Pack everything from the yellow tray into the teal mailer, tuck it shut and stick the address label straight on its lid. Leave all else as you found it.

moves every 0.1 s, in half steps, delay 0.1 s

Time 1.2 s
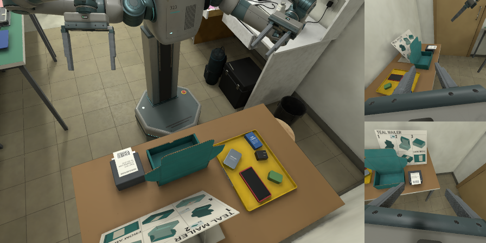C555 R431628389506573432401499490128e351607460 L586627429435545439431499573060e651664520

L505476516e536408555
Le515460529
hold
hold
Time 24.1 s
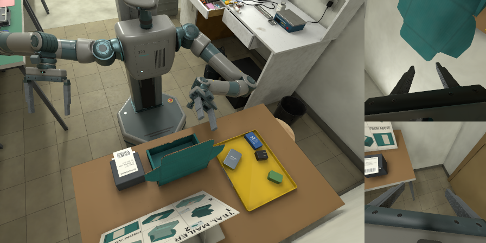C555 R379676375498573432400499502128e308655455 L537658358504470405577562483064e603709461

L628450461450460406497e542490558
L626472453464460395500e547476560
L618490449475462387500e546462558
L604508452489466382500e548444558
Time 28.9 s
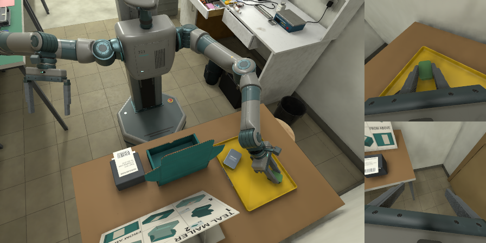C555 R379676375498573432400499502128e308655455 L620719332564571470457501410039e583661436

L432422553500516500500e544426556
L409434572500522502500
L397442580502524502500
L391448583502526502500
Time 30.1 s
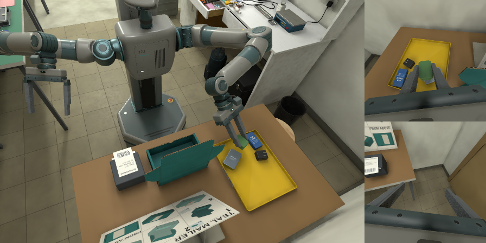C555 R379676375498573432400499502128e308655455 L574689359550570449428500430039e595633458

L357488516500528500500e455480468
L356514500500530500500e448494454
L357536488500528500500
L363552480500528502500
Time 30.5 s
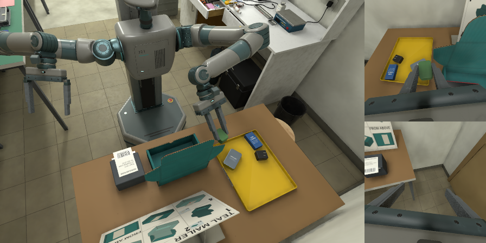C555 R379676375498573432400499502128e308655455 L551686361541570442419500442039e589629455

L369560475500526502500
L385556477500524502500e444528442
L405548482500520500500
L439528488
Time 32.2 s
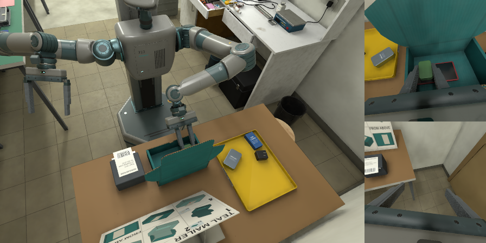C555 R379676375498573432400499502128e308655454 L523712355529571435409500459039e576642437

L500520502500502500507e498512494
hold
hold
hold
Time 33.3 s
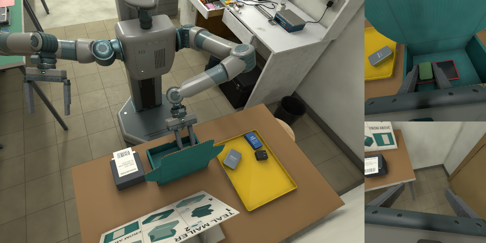C555 R379676375498573432400499502128e308655455 L523712355528571435408500460048e576642437

L548412510498522502500
L571444513496536502505
L587474516496546502500
L595488518494550500505e631536611
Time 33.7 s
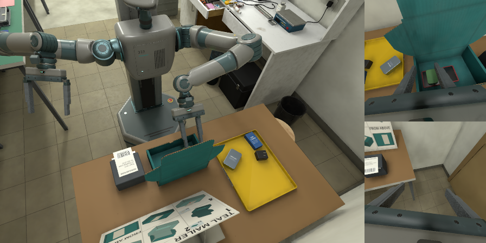C555 R379676375498573432400499502128e308655454 L528698356522570432405500469057e585635447

L597498516494552500500e621542615
L596504510494552500505
L594514500494554500500
L592522492496552500504
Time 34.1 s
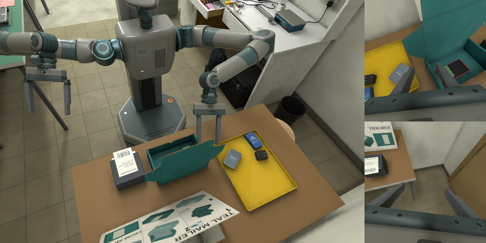C555 R379676375498573432400499502128e308655455 L543697358502568427400499497067e604641465

L590526486494552500500
L587528482494550502505
L585528482494548502500
L585528484494546500500e531584527
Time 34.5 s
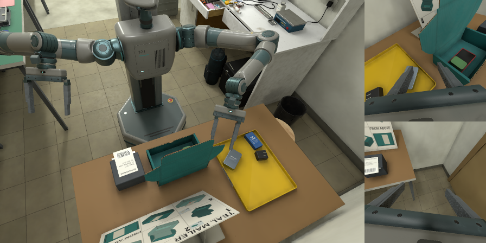C555 R379676375498573432400499502128e308655455 L557702357480567429403499525076e615651477

L580526491492542500500e525592515
L570524495494538500500
L552518500494530500500
L530510501496520500506
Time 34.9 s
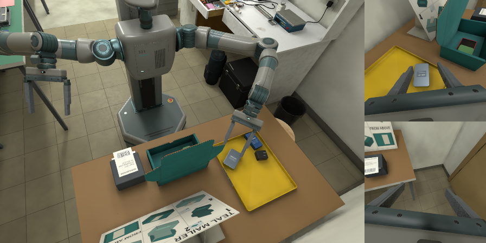C555 R379676375498573432400499502128e308655455 L570706354463565433412499547076e619664481

hold
L504500502498502500497
hold
hold
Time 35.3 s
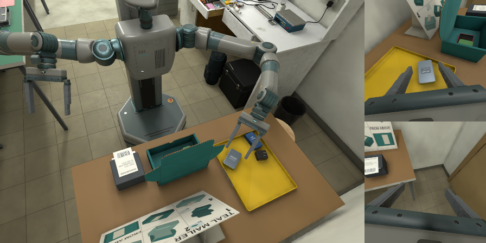C555 R379676375498573432400499502128e308655455 L574708354458564436416500555078e620668481

L500498502500500500500
hold
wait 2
L496516494500500500495
L491536486500498498494
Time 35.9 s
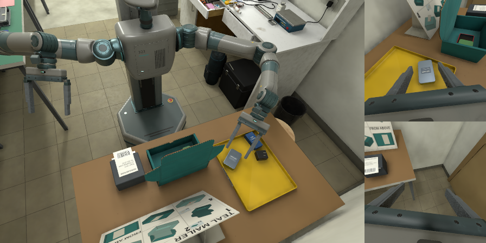C555 R379676375498573432400499502128e308655455 L574708354458564436416500555079e620668481

L489548482
L489548482
L491544486500498500500
L494538488
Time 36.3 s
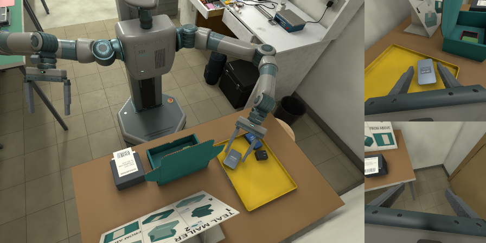C555 R379676375498573432400499502128e308655455 L573714352459564436416500554073e619671479

L496528494
hold
hold
L500498502500500500473
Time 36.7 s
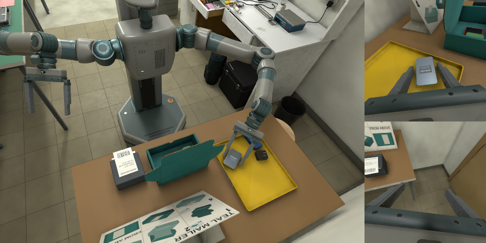C555 R379676375498573432400499502128e308655455 L572720350459564435415500553073e618673477

hold
hold
hold
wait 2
L500468502
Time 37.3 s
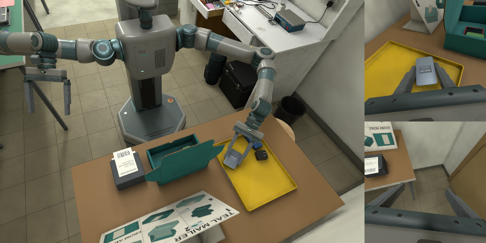C555 R379676375498573432400499502128e308655455 L572720350459564435415500553057e618673477

L496436506500498500500
L481410521498490500500
L462404542500480500500e505418530
L442418558500470500500
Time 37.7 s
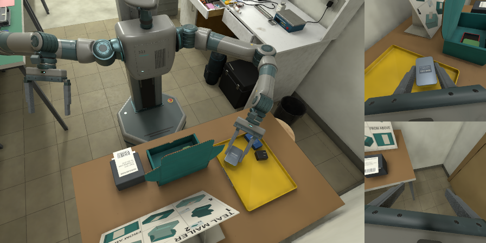C555 R379676375498573432400499502128e308655455 L570711351461564434414500551057e618669478

L431434569500466500500
L419452567500462500500e499450518
L408460558500458502500e491486486
L397466538500454502500e474496445
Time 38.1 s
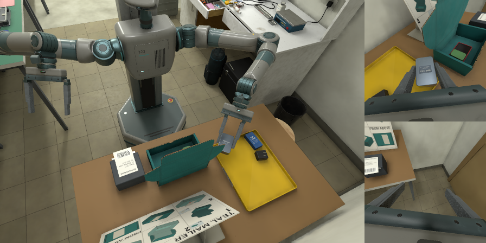C555 R379676375498573432400499502128e308655455 L559701361475565428406501534057e619656484

L387470517498452502500
L378476495498450502500
L371482477498450502500
L372490463498450502500e369460341
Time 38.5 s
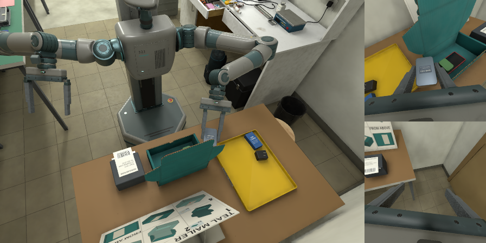C555 R379676375498573432400499502128e308655454 L541697364494565424400500508057e613654472

L374498453498450500500e347464340
L380504443498450500500e334472349
L385510437498452500500e322486361
L395512436498456500500e329496383
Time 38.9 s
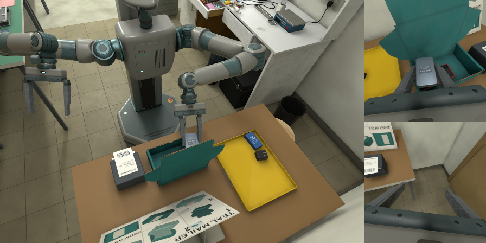C555 R379676375498573432400499502128e308655454 L522697355515565425402500481057e591648447

L412514444498462500500e348504408
L434510459498472500500
hold
hold
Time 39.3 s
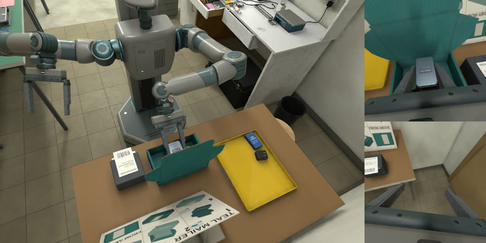C555 R379677375498573432400499502128e308655454 L508700346530565430408500461057e566648430

L498498500
hold
hold
L500520500
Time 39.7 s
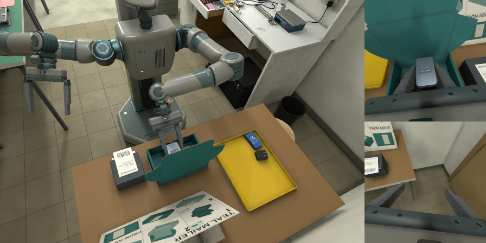C555 R379676375498573432400499502128e308655454 L507700345531564430408500460057e563648428

L502542500
L502564500
L504570502
L502562502
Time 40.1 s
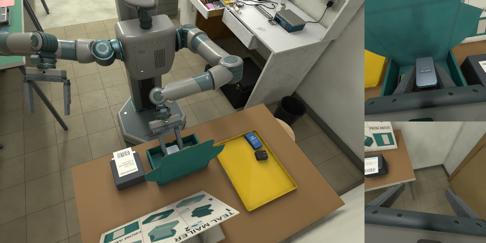C555 R379676375498573432400499502128e308655454 L507707345531564430408500460057e563651427

L502548504
L500536504
L500528504500500500514e494516494
L502518502500500500507e494508496
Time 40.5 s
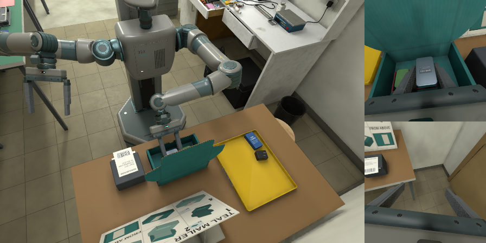C555 R379676375498573432400499502128e308655454 L507715345531564430408500460057e563657426

L502508502
hold
hold
hold
L500468502
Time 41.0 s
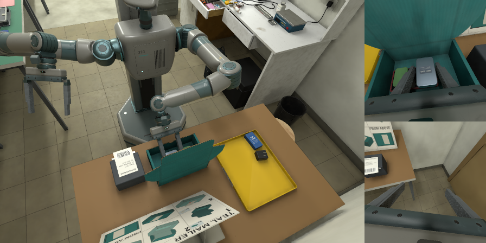C555 R379676375498573432400499502128e308656454 L507717345531564430408500460064e563658426

L504436504
L522408509
L549402518500504500500
L583418527502506500500e582452555
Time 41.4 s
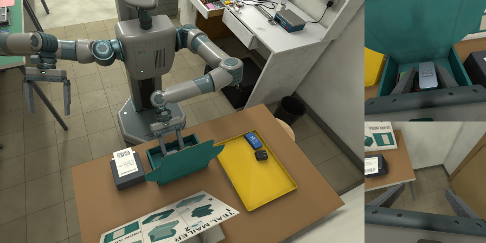C555 R379676375498573432400499502128e308656454 L509708345531564430408500460064e564654427

L612442535502508500504e607466570
L628464539504510502500e621484581
L636478542504510502500e626496591
L638488542504512502500e624510597
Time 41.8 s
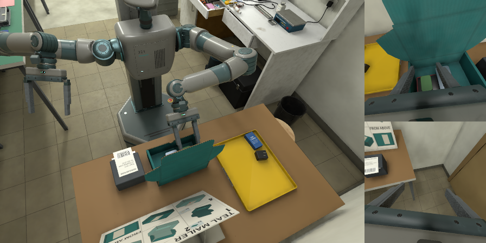C555 R379676375498573432400499502128e308655454 L525699350527565429407500464068e579648437

L640496542504512500500e616514601
L640506540504510500500e610520606
L640514536504510500500e600526606
L639518532504510502500e592532606
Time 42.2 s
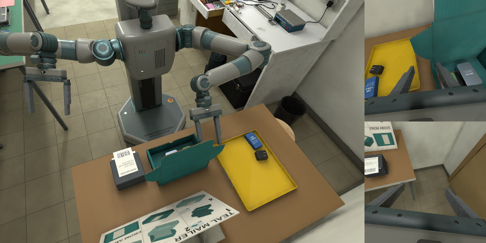C555 R379676375498573432400499502128e308655454 L547698357522567429404501470068e598649454

L641520526502510502500e584536607
L643520520502510502500e574534605
L643520514502510500500
L644516506504510500500
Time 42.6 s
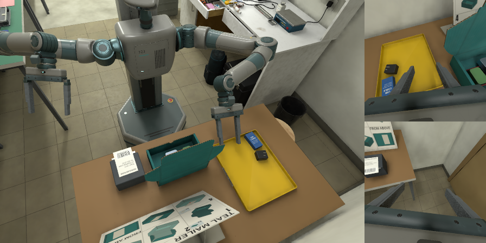C555 R379676375498573432400499502128e308655455 L570702361518568429403500476068e612654471

L644516500504512500504
L646516496502510502500e533524565
L642516496502510502500
L626512495502508502497
